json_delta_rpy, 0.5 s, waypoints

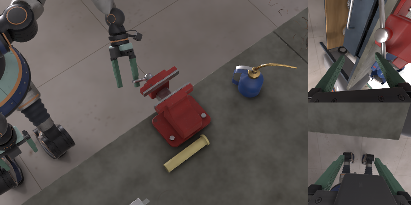R 411 9 999, 0 0 -100, 0 -100 0, 80. L 323 432 836, 73 -34 -60, 69 37 62, 80. Camera 1016 77 2232, -37 25 -90, 60 80 -3

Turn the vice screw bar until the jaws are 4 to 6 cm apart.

{"right": {"position": {"x": -0.3, "y": -0.1, "z": -0.4}}, "left": {"position": {"x": -16.0, "y": 12.0, "z": 50.0}, "rotation": {"roll": 0.5, "pitch": -0.4, "yaw": -0.4}, "grip": 0.62}}
